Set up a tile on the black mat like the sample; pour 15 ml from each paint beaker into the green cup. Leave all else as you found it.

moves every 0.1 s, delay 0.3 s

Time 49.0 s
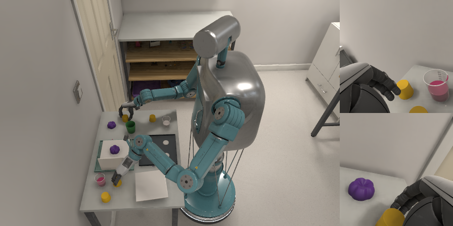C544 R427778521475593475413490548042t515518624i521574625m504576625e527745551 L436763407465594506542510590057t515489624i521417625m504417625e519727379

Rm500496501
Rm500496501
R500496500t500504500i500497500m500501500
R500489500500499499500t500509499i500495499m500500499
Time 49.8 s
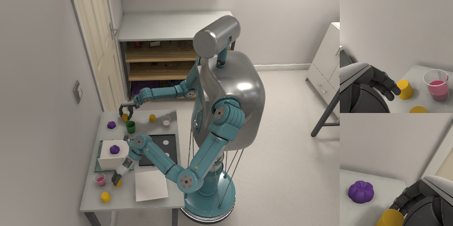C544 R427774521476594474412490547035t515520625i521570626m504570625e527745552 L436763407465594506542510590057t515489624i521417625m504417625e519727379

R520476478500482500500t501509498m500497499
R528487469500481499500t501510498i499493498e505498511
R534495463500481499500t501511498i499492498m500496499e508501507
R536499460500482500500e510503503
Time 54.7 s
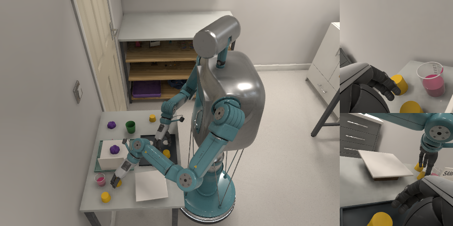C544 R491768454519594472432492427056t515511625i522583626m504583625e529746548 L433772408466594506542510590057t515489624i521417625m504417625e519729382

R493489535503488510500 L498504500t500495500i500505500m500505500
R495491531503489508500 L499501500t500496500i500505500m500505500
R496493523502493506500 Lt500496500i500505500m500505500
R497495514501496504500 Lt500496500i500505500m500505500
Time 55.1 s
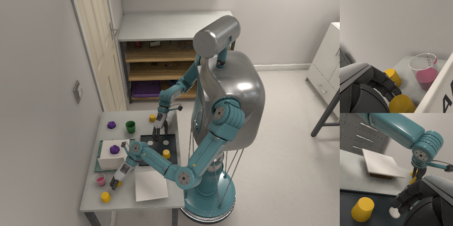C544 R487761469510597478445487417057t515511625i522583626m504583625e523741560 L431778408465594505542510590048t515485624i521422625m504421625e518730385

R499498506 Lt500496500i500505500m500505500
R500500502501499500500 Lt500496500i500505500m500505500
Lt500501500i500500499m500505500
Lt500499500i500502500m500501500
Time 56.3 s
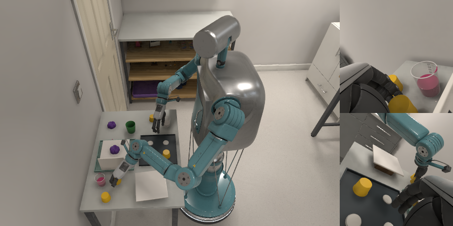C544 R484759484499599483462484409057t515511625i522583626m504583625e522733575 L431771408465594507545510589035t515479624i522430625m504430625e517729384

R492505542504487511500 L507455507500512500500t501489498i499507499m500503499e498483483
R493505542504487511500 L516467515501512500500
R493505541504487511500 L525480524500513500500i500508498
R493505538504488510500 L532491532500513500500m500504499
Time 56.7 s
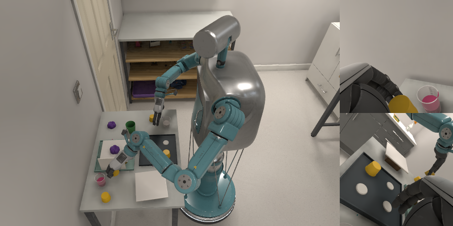C544 R480761500487598487481485403057t515511625i522583626m504583625e525723590 L432750409467594512558510581035t515479625i521430626m504430625e516722376

R494505533503490509500 L536498537500512499500
R496504524502493506500 L538502538500512499500t501489498
R497502515502495504500 L537505537500512500500e505508504
L534513534501513500500
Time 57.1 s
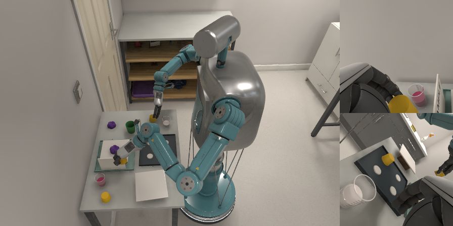C544 R477763517474596488501488401057t515511625i522583626m504583625e529710601 L443742420469594518572510569034t515479624i521430625m504431625e518720372

R499500502 L530522530500513499500
L526533525500512499500
L522541522500512500500
L520543519501512500500e518509497
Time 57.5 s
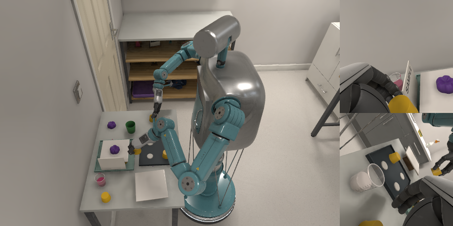C544 R475763523470595488508490401057t515511625i522583626m504583625e531706604 L458746436473594523583510554034t515479624i521430625m504431625e521724374

L517539517501511500500e514506498
L512529512500507500500
L508518508500505500500
L504508503
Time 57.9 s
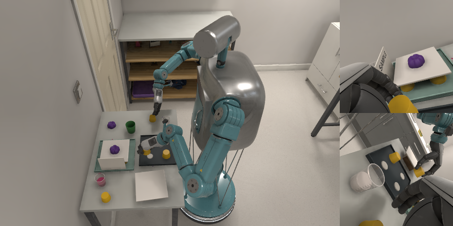C544 R475764523470595489508490401057t515511625i522583626m504583625e531706604 L468763445478594527591510539034t515479624i521430625m504431625e528729375

L501503500
hold
hold
L500502500
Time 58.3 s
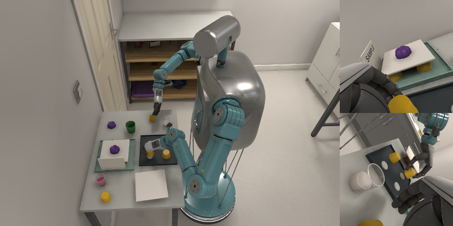C544 R475763523470595489508491401057t515511625i522583626m504583625e531706604 L471770448480594528594510533034t515479624i521430625m504431625e531731375

L500505500
L499509499500500499500
L499511499
L499511499
L500510500
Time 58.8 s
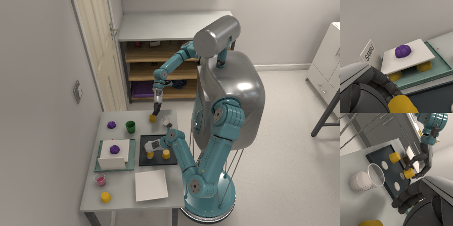C544 R475763523470595489508490401057t515511625i522583626m504583625e531706604 L470771448480594528594510533034t515479624i521430625m504431625e532731375

L500507500
Lt500492499i499506499m500502500
Lt500497500i500502500m500501500
Lt500501500i500499500m500499500
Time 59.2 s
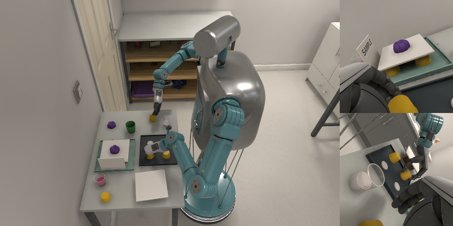C544 R475763523470595489508490401057t515511625i522583626m504583625e531706604 L470775448481594529594509533034t515479624i521430625m504431625e533732375

Lt500501500i500499500m500499500
Lt500502500i500498500m500498500
Lt500502500i500498500m500497500
Lt500505500i500494500m500493500
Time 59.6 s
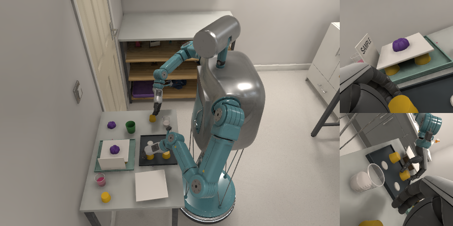C544 R475763523470595489508490401057t515511625i522583626m504583625e531706604 L470776448481594529594509533037t515481625i521429626m504430626e533732375

Lt500505500i500492500m500491500
hold
hold
R499505499 L502494498
R498512498 L502488496t500501500i500499500
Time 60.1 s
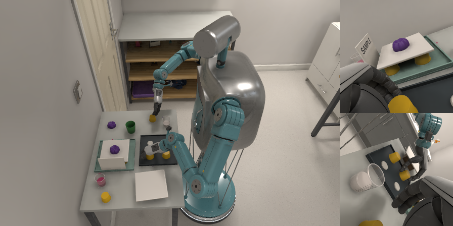C544 R475763523470595489508490401057t515511625i522583626m504583625e531706604 L470776448481594529594509533047t515485625i521423626m504423626e533732375

R496519498500499501500 L501478492499501499500t500503500i500497500m500498500
R494523498 L499469489497502499500e490485488
R493523497 L493462484494504500500e485480486
R493521497t500503500i499498500m500497500 L486460480491506500500e482476486
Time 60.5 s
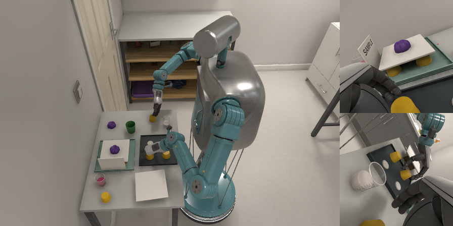C544 R475766522470595489508490401057t515511625i522583626m504583625e531707603 L471774447481594528594509533053t515487625i521420626m504419626e533731374

R495516498t500505500i499495500m500495500 L478464476489508499500e481473485
R496510499m500495500 L472470472488509499500
Rt500504500i500495500m500495500 L467478468487509500500
Rt500504500i500494500m500495500 L465485466487509500500
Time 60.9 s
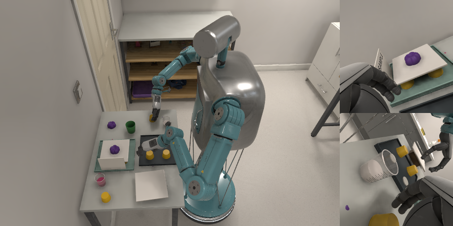C544 R472775521469594488509490401056t515511625i521582626m504582625e530713600 L468759440482596522596511527057t515489625i521417626m504418626e528723369

Rt500504500i500494500m500495500 L466491467488509500500
R500500500t500504500i500494500m500495500 L469494470490508500500
Rt500504500i500493500m500495500 L477496477492505500500
Rt500505500i500493500m500495500 L485497485495503500500
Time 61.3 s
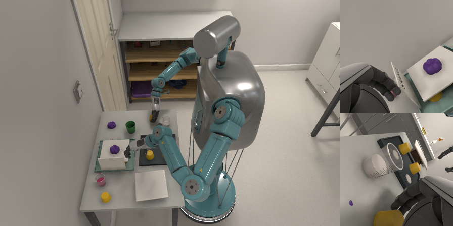C544 R471778521469594488509490401044t515516625i521576626m504576625e529715599 L455749427485599506598514512057t515489625i521417626m504418626e522712362

Rt500500499i500499500m500495500 L493498493
Rt500502500i500496499m500499500
Rt500507499i500494498
Rt501512498i500492498m500499499
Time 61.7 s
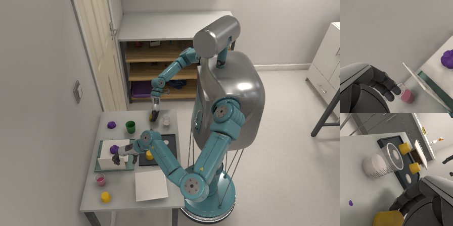C544 R471778521469594488509491401036t515519625i521570626m504570625e529715599 L445747416486599495599514502057t515489625i521417626m504418626e521707360

Rt501514498i500492498m500497499 L500501500499500500500
R500496500499500500500 L496504497498501500500
R501491498i500491498 L491507492497503500500
R503484493500498500500t501512498 L484512484494505500500
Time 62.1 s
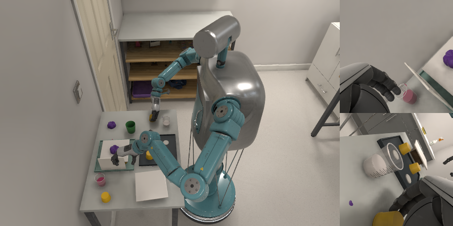C544 R471778521469594488509491401035t515519625i521569626m504569625e529715599 L444747415486599495599514501057t515489625i521417626m504418626e521706360

R506478487500495500500 L478518477491507500500
R510472478500492500500 L472523473489508500500e494497502
R513471470500489500500 L470524471487509500500
R516475463500488500500 L471523471488509500500
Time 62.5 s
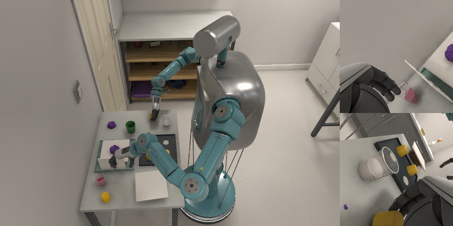C544 R472774520469594487510490401034t515520625i522569626m504569625e529714599 L441750412486599490599514497057t515489625i521417626m504418626e520706360

R518482459500487500500 L475520474490508500500
R519491456500487499500 L482515481492505500500
R520498455500487499500 L488509489495503501500
R520506455500487500500 L494505495
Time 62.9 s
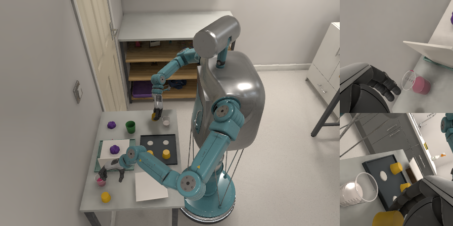C544 R478762505471594483526490404034t515520625i522569626m504569625e522716594 L427761398484595474597511480057t515489625i521417626m504418626e516706362

R519513457499487500500 L498501498499501500500
R517518462499488500500 L500500500
R514519468500490500500
R510515477500492500500
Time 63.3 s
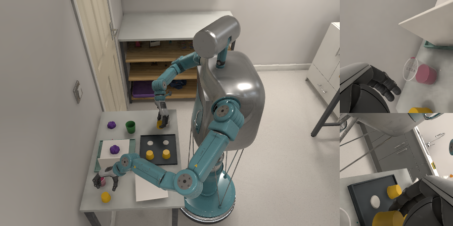C544 R486761489475594479542490410034t515520625i522569626m504569625e515723584 L423764393483593469597510476057t515489625i521417626m504418626e515706364

R506509485500495500500
R503504493
hold
Rt502512498i499491498m500497499
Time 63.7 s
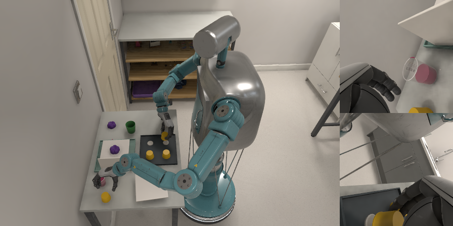C544 R492769475479594475555490417034t515520625i522569626m504569625e511730572 L423764393483593468596509475057t515489625i521417626m504418626e515706364

R500500500
R500501500
R500503500
R500505500
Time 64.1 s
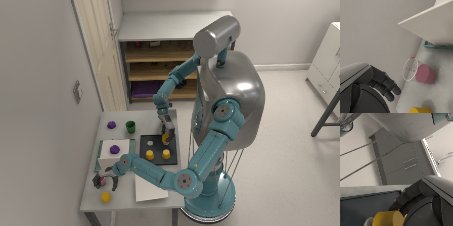C544 R493770473479594474557490418034t515520625i522569626m504569625e511730570 L423764393483593468596509475057t515489625i521417626m504418626e515706364

R500509499501500499500
R500512499
R501512499
R501510499
